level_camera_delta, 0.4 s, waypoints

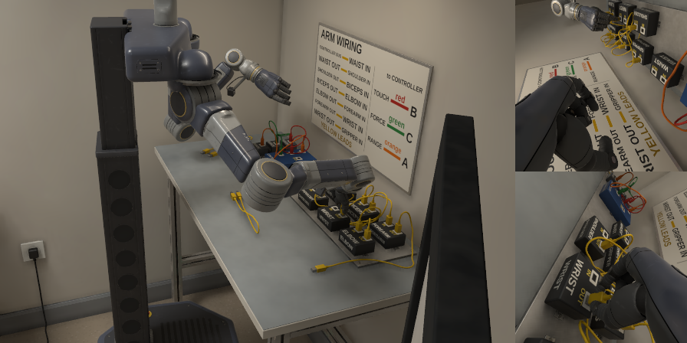R 271 767 1374, 23 95 21, -33 -12 93, 2, tips 13 34 124, 16 58 125, 7 45 63, -10 42 56, -22 42 51. L 129 585 1787, 83 53 19, -22 1 98, 24, tips 16 -20 107, 16 -74 107, 6 -44 74, -10 -40 66, -21 -39 60. Base. Camera 1637, 1 43 90, 100 -3 0

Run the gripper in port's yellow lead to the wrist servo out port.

R500513499500500500498t506533484i506467482r500500500l501499500 L500500500500500500501i500500500m500500500r500500500l500500500 B500501500
